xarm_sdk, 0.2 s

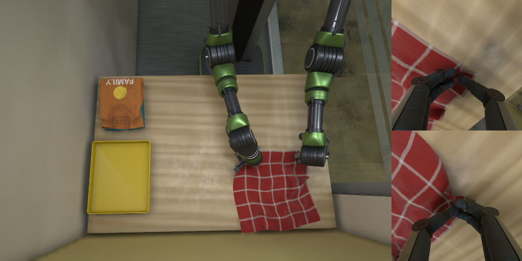R 696 -81 38, -1 0 -100, -69 -72 1, 0, tips 0 -5 142, 12 5 144, -12 5 144. L 687 171 15, 2 -3 -100, -46 89 -4, 3, tips 0 10 143, 12 -10 145, -12 -10 145. Base. Camera 807 -305 1093, -22 2 -97, 3 100 1
right.set_servo_cartesian([696.2, -81.2, 37.8, 179.6, 0.3, -43.8])
right.set_gripper_position(0)
right.move_thumb(0.0, -4.9, 141.6)
right.move_index(11.5, 5.2, 144.3)
right.move_middle(-11.5, 5.3, 144.2)
left.set_servo_cartesian([686.9, 171.4, 15.0, -178.0, 0.6, -152.9])
left.set_gripper_position(21)
left.move_thumb(0.0, 10.3, 142.8)
left.move_index(11.5, -9.7, 144.6)
left.move_middle(-11.5, -10.2, 145.0)
base.move(0.0, 0.0, 0.0)

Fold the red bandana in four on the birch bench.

right.set_servo_cartesian([696.7, -80.9, 37.5, 179.6, 0.3, -43.8])
right.move_thumb(0.0, 8.3, 134.2)
right.move_index(11.5, -6.3, 138.1)
right.move_middle(-11.5, -6.9, 138.2)
left.set_servo_cartesian([684.9, 173.3, 11.2, -178.0, 0.4, -152.9])
left.set_gripper_position(6)
left.move_thumb(0.0, 8.3, 142.8)
left.move_index(11.5, -7.2, 144.1)
left.move_middle(-11.5, -7.7, 144.5)
base.move(0.0, -0.1, 0.0)
